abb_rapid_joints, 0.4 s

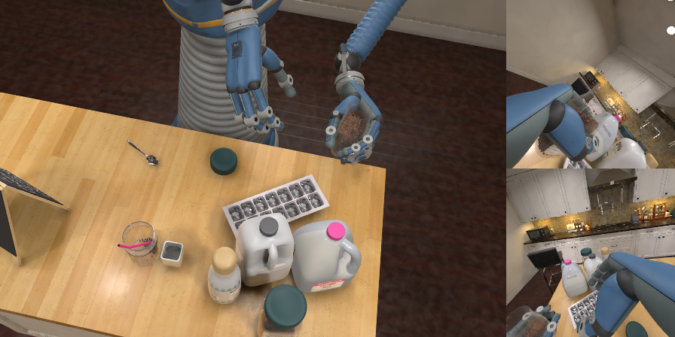R joints 136 17 22 136 36 60 23, 646 -217 308, 51 38 -77, 58 -82 -2, 93, tips 26 16 198, 37 134 200, 7 134 200, -22 134 194. L joints 64 26 76 88 -47 41 26, 779 -95 193, 34 -93 -14, -94 -34 -2, 20, tips 27 -49 196, 37 -101 197, 8 -89 198, -22 -100 193. Torso joints 532. Camera 1205 -733 1246, -40 32 -86, 55 83 5
T_ROB_R: MoveAbsJ [136.1,17.4,22.3,135.9,36.3,60.5,22.9], vmax, fine, tool0;
T_ROB_R: g_MoveTo 92.6;
T_ROB_R: Set_thumb [26.3,15.8,197.9];
T_ROB_R: Set_index [36.8,134.2,199.8];
T_ROB_R: Set_middle [6.9,134.3,199.6];
T_ROB_R: Set_ring [-21.6,134.4,193.8];
T_ROB_L: MoveAbsJ [63.5,26.2,76.3,88.4,-46.8,41.3,25.9], vmax, fine, tool0;
T_ROB_L: g_MoveTo 19.9;
T_ROB_L: Set_thumb [27.0,-49.1,195.5];
T_ROB_L: Set_index [37.1,-100.8,197.4];
T_ROB_L: Set_middle [7.7,-88.9,198.1];
T_ROB_L: Set_ring [-21.6,-100.1,192.6];
Set_torso [531.8];

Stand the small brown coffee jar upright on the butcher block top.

T_ROB_R: MoveAbsJ [138.0,11.9,29.3,130.6,40.7,57.3,20.8], vmax, fine, tool0;
T_ROB_R: g_MoveTo 92.9;
T_ROB_R: Set_thumb [26.6,15.0,197.9];
T_ROB_R: Set_index [36.8,133.5,199.8];
T_ROB_R: Set_middle [6.8,134.9,199.9];
T_ROB_R: Set_ring [-21.6,134.2,193.7];
T_ROB_L: MoveAbsJ [64.0,26.3,76.0,88.8,-45.5,41.3,24.8], vmax, fine, tool0;
T_ROB_L: g_MoveTo 4.9;
T_ROB_L: Set_thumb [29.6,-73.4,188.8];
T_ROB_L: Set_index [36.9,-89.4,194.8];
T_ROB_L: Set_middle [8.0,-83.4,196.0];
T_ROB_L: Set_ring [-21.4,-98.2,192.2];
